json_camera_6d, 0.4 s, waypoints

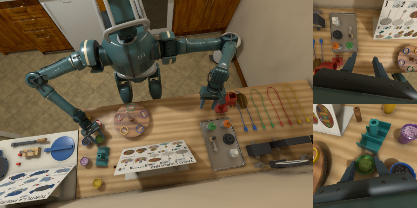R -387 239 1075, 41 76 50, -80 56 -21, 53. L 265 13 824, -1 65 76, -100 -8 6, 48. Base. Camera 1920, -2 -36 -93
{"right": {"position": [-0.387, 0.239, 1.075], "rotation": [0.437, 0.311, -0.844, -0.799, 0.565, -0.206], "gripper": 0.053}, "left": {"position": [0.265, 0.013, 0.824], "rotation": [-0.099, 0.754, -0.649, -0.995, -0.081, 0.057], "gripper": 0.048}, "base": [0.000, 0.000, 0.000]}

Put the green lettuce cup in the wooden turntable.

{"right": {"position": [-0.369, 0.200, 1.039], "rotation": [0.542, 0.220, -0.811, -0.671, 0.695, -0.259], "gripper": 0.050}, "left": {"position": [0.265, 0.014, 0.824], "rotation": [-0.099, 0.754, -0.649, -0.995, -0.081, 0.057], "gripper": 0.048}, "base": [0.000, 0.000, 0.000]}
